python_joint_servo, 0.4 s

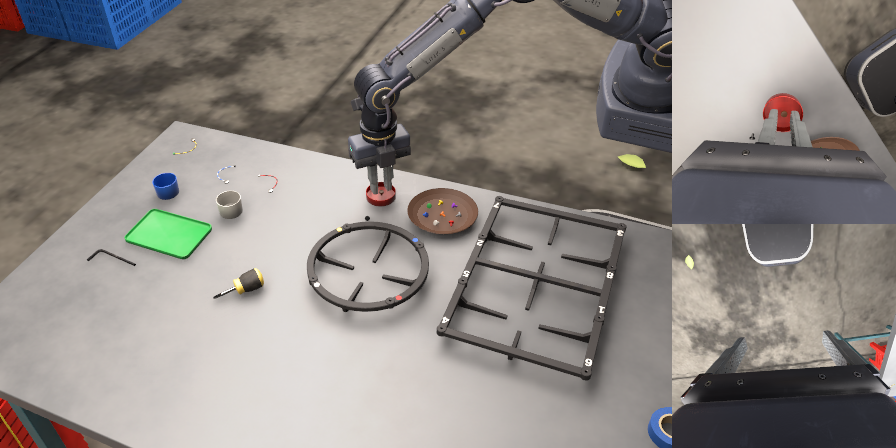R joints -43 33 -10 75 -11 84 36, 445 6 320, 0 0 -100, 0 100 0, 110. L joints 27 51 -27 61 8 58 92, 479 577 30, 0 -1 -100, -67 -74 1, 18. Torso joints 513. Camera -29 1546 910, 40 -63 -67, -87 -49 -7
right.servo_j([-0.759, 0.575, -0.179, 1.303, -0.192, 1.474, 0.637])
right.gripper.move(0.110)
left.servo_j([0.475, 0.893, -0.479, 1.057, 0.136, 1.011, 1.599])
left.gripper.move(0.018)
torso.move(0.513)

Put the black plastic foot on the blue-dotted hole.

right.servo_j([-0.759, 0.574, -0.179, 1.305, -0.192, 1.473, 0.637])
left.servo_j([0.487, 0.854, -0.454, 1.068, 0.132, 1.021, 1.589])
